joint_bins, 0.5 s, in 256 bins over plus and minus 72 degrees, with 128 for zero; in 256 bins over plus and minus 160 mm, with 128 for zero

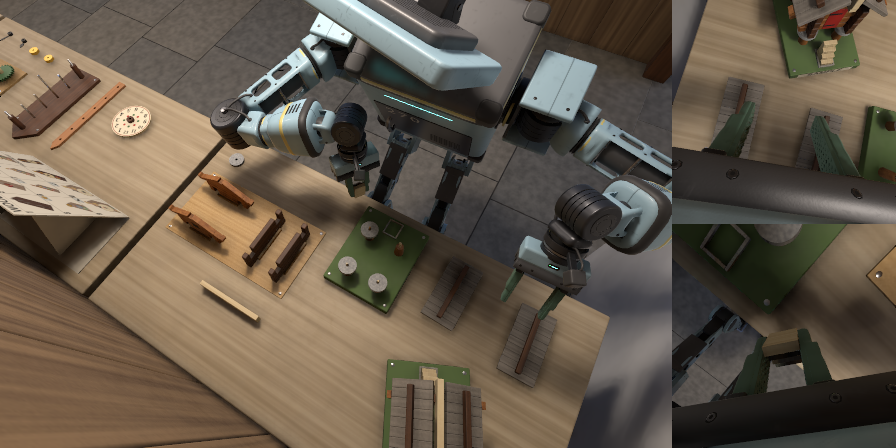R joints 101 30 -72 141 -102 99 54, 317 -72 79, 12 17 -98, 79 -61 -1, 30. L joints 103 79 -51 131 -102 89 50, 462 361 206, 55 0 -84, 0 -100 0, 60. Torso joints 392. Base. Camera 798 187 969, -37 -26 -89, -49 87 -5

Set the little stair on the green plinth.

140 109 114 116 124 127 174 46 128 128 128 128 128 128 128 139 129 128 128 128
